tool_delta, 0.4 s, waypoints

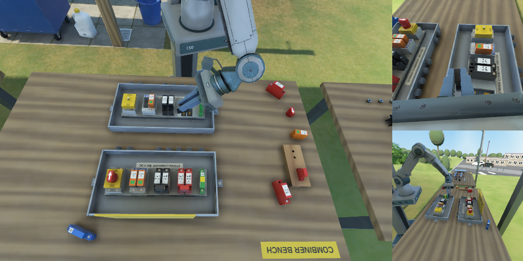R -16 492 337, -78 60 -16, -20 0 98, 10. Base. Camera 606, 4 89 45, 100 -5 0

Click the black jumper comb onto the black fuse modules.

R521528544482501514490 B500500500
